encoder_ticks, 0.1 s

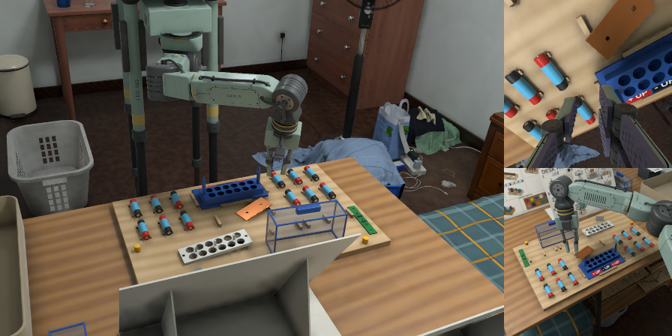R joints 26 102 -86 71 114 -105 -103, 763 126 124, -26 5 -97, -45 -89 7, 23. Torso joints 588. Base. Camera 1818 -359 833, -79 31 -53, 34 94 4
2344,3213,1071,2861,3344,848,876,23,588,0,0,2048

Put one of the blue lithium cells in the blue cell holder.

2261,3194,1057,2761,3298,830,666,23,587,0,0,2048
